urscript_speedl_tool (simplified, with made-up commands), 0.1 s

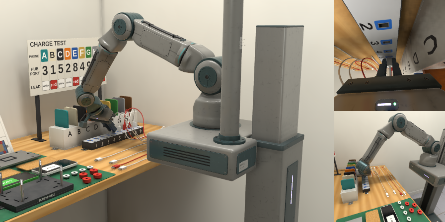R -236 449 1837, 39 73 56, -82 0 57, 15. Base. Camera 503, 0 20 98, 100 0 0

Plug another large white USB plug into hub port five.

speedl(in_tool([0.017, -0.002, 0.018, 0.00, 0.00, 0.00]), a=5)
rq_move(255)
set_base([0.000, 0.000, 0.00])
